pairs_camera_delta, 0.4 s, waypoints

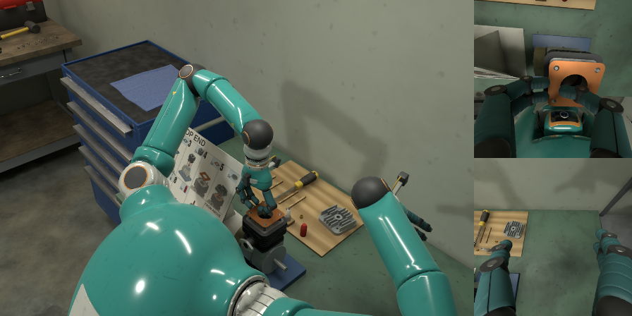R 365 135 1010, 49 28 83, 71 42 -56, 126, tips 0 -75 146, 12 74 147, -12 74 147. L 52 134 1160, 1 81 59, 66 43 -61, 12, tips 0 17 129, 12 -12 131, -12 -12 131. Base. Camera 1017, 0 -80 -60

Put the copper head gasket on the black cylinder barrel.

R: position x=+0 y=+0 z=+0 rotation rx=-0.6 ry=-0.5 rz=+0.3 thumb thumb_x=+0 thumb_y=+0 thumb_z=+0 index index_x=+0 index_y=+0 index_z=+0 middle middle_x=+0 middle_y=+0 middle_z=+0 | L: position x=-1 y=+5 z=+4 rotation rx=-0.3 ry=-0.1 rz=+0.3 grip=-12 thumb thumb_x=+0 thumb_y=-4 thumb_z=-2 index index_x=+0 index_y=+2 index_z=-2 middle middle_x=+0 middle_y=+3 middle_z=-1 | base forward=+0 left=+0 turn_left=+0.0
